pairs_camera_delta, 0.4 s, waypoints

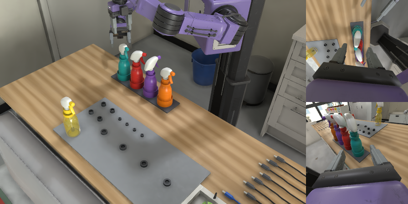R -162 -293 1545, 11 83 -54, -99 8 -9, 76. L -138 -325 1358, 0 76 65, 86 -33 38, 60. Base. Camera 945, 0 -74 -67

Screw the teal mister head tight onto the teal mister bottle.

done
